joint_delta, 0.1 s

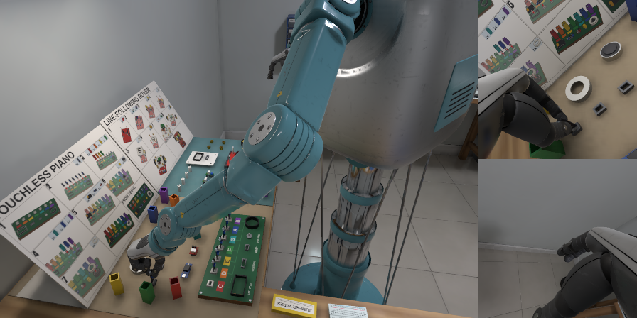R joints 64 36 -78 94 35 -68 64, 543 -165 255, 0 0 -100, 100 0 0, 96, tips 15 -12 123, 21 106 124, 4 106 125. L joints -46 49 13 74 33 -11 44, 149 646 43, 0 0 -100, -76 -65 0, 0, tips 15 -39 124, 16 -53 125, 7 -44 67. Torso joints 494. Base. Camera -376 774 668, 67 -52 -53, -62 -78 -2

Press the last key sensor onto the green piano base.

R500500500501500500500500 L442498556562497472509501t501493498i501506498m500500498 B500500500
